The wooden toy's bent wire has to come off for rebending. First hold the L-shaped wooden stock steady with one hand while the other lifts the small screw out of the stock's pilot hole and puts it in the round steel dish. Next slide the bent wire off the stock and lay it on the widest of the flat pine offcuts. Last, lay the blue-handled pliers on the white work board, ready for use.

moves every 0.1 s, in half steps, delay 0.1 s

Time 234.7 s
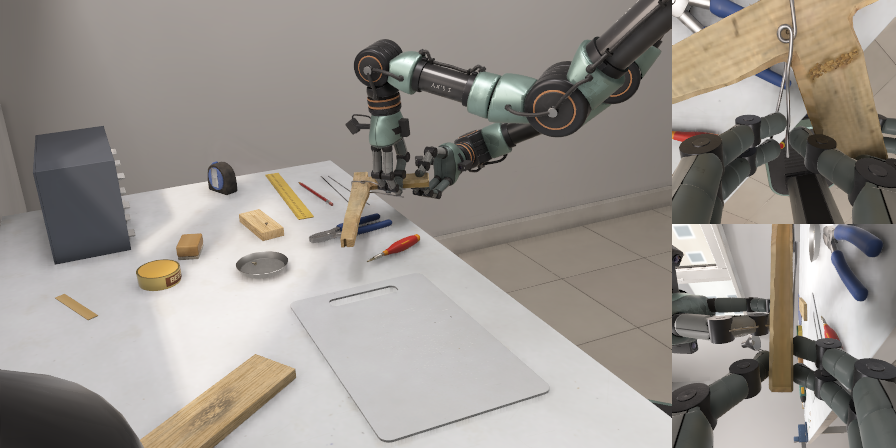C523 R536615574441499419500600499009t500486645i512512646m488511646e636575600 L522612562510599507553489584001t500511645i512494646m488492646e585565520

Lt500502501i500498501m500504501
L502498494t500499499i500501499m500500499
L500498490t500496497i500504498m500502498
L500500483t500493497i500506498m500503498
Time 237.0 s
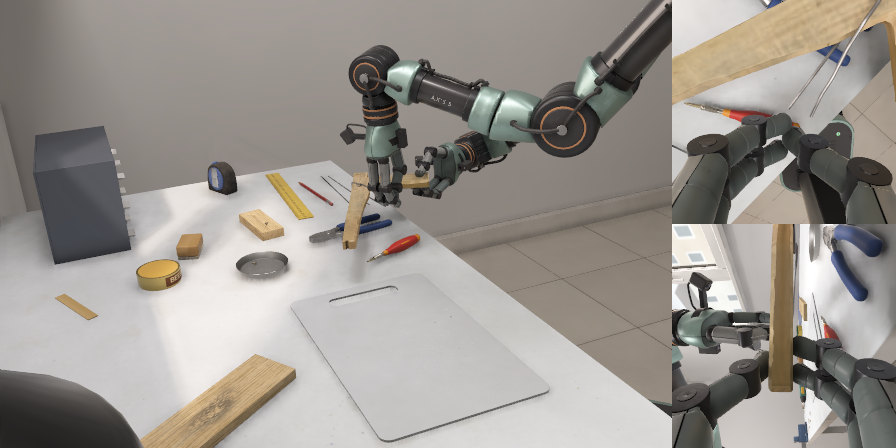C523 R536615574441499419500600499009t500486645i512512646m488511646e636575600 L519611545510599507553489584000t500509645i512496646m488494646e584570508

L498476518497516505500
L496484527493524507500
L493490532490530510500
L493494534490534510500
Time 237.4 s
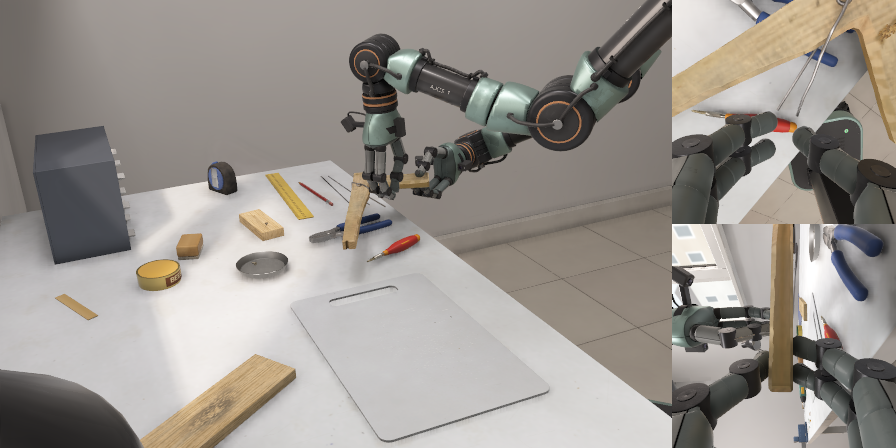C523 R536615574441499419500600499009t500486645i512512646m488511646e636575600 L518608549507600502564494576013t500516646i512486647m488486647e584567514

L495496533490532510500
L495498525493526510500
L498498518495518507500
L500498507498508503500
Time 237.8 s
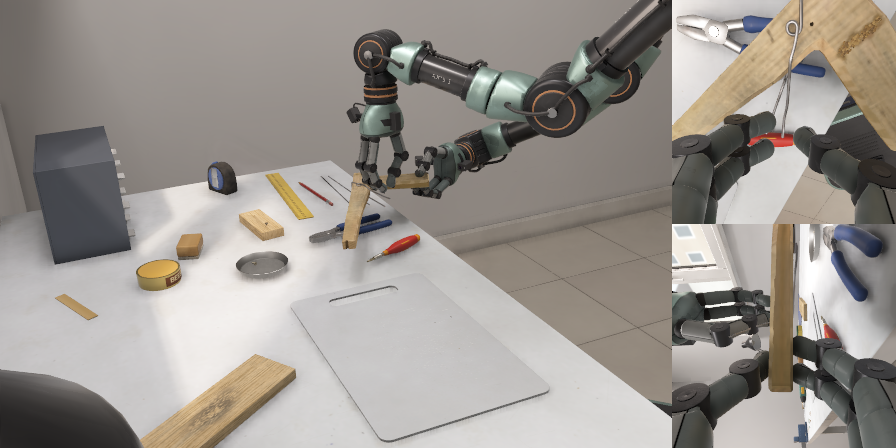C523 R536615574441499419500600499009t500486645i512512646m488511646e636575600 L516607555500600496579503561013t500516646i512486647m488485647e585565520

hold
hold
hold
L504504501
L504510501502500501500
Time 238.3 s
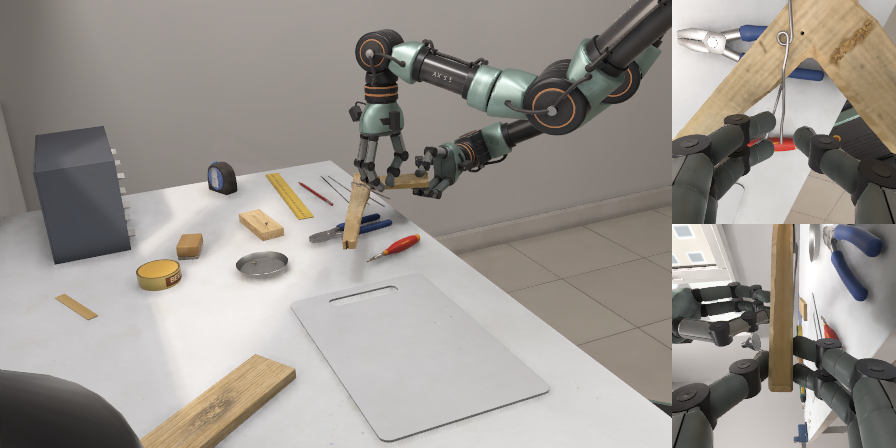C523 R536615574441499419500600499009t500486645i512512646m488511646e636575600 L516607555499600495580504560013t500516646i512486647m488485647e586564521

L506514499
L504514498
L503514499
L501512498
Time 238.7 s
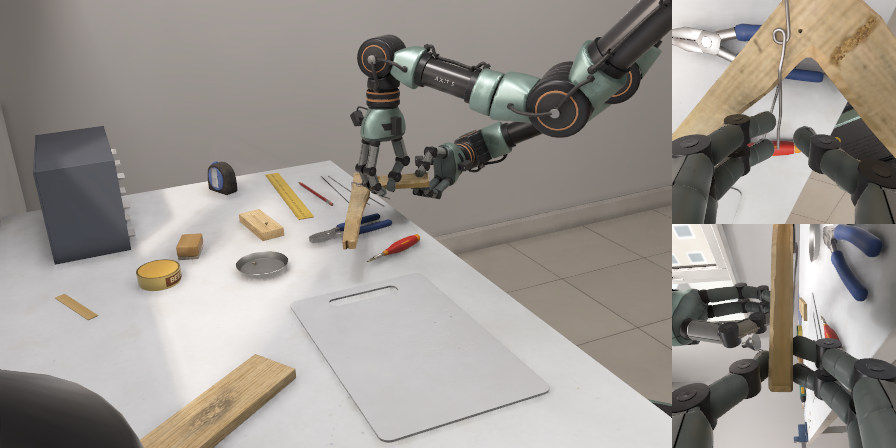C523 R536615574441499419500600499009t500486645i512512646m488511646e636575600 L517611556498600496580504560013t500516646i512486647m488485647e587565520

L501508498
hold
L502500501
hold
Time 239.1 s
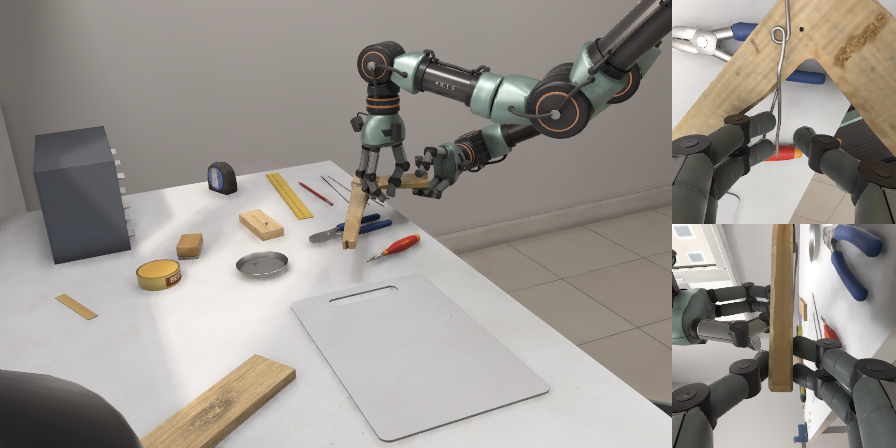C523 R536615574441499419500600499009t500486645i512512646m488511646e636575600 L517613556498600496580504560013t500516646i512486647m488485647e587566520

hold
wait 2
Lt500495500i500505500m500505500
hold
Lt500495500i500505500m500505500
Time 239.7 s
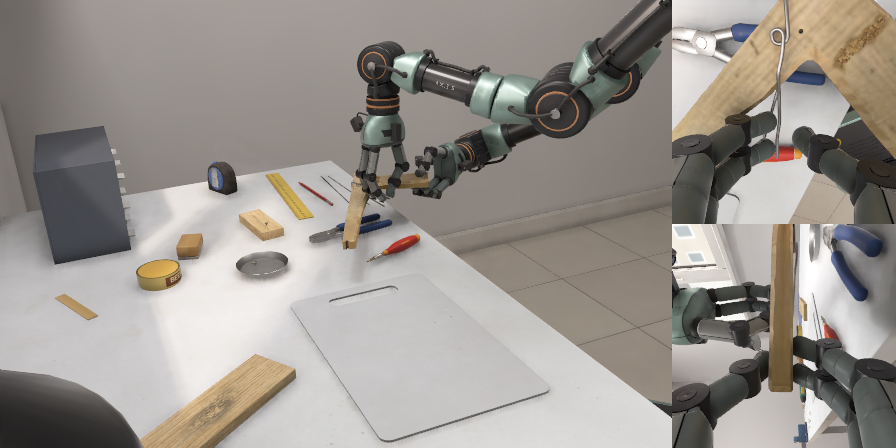C523 R536615574441499419500600499009t500486645i512512646m488511646e636575600 L516613556498600496580504560007t500512646i512489647m488488647e587566520

Lt500495500i500505500m500505500
Lt500495500i500505500m500505500
Lt500495500i500505500m500505500
Lt500497498i500503498m500502498
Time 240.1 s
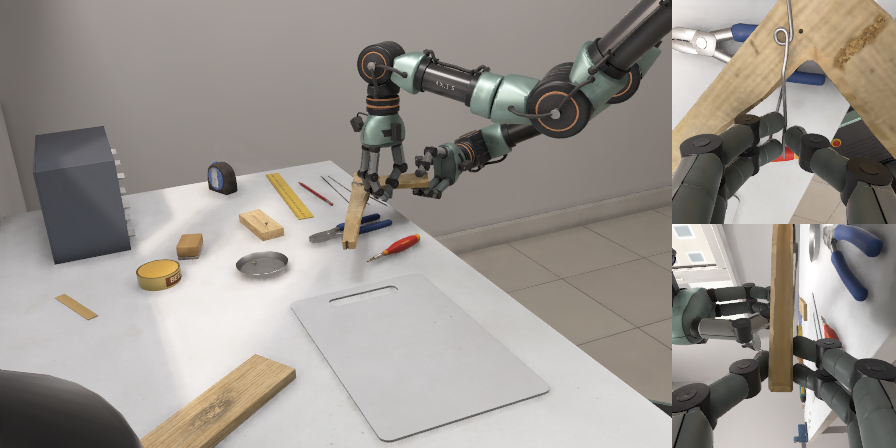C523 R536615574441499419500600499009t500486645i512512646m488511646e636575600 L516613556498600496580504560000t500509646i512493647m488492647e587566520

Lt500494496i500505497m500504497
hold
Lt500493497i500505498m500505498
hold
L503498499499498502500
L506498502499492502500
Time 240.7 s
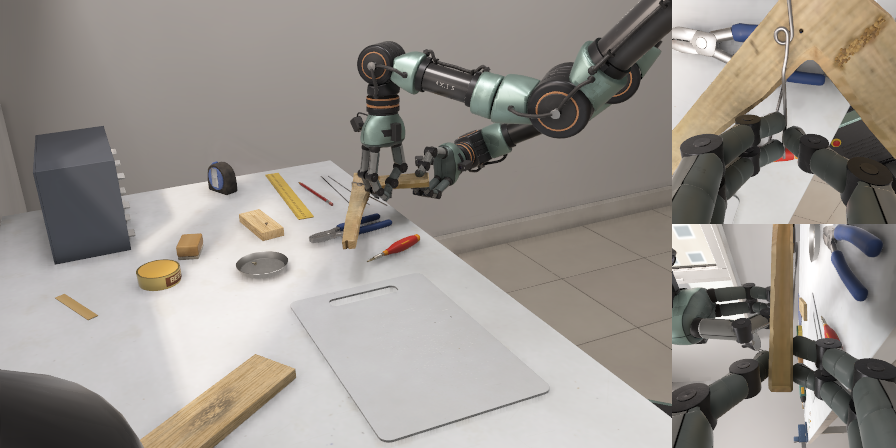C523 R536615574441499419500600499009t500486645i512512646m488511646e636575600 L516613556498600496580504560000t500508645i512493647m488493646e587566520

L510498507500488500500
L509496511500486500500
L507496512500484500500
L505498511500484500500
